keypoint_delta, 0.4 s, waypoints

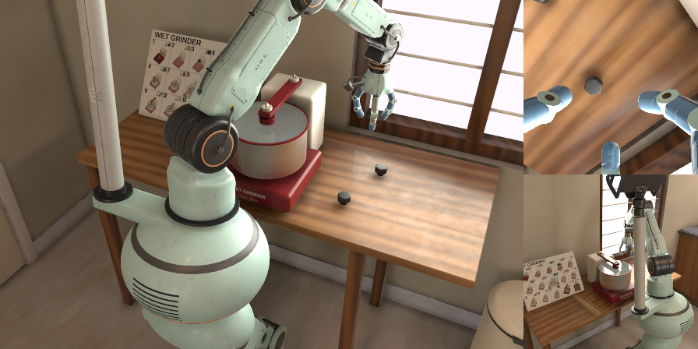R 302 789 1293, -1 100 0, 17 0 98, 63, tips 0 -47 147, 31 18 147, -31 18 147. Base. Camera 979, -1 61 79, 100 2 0

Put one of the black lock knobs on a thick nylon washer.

R536580480522499522483499477t500516498i486492496m514492496 B500500500
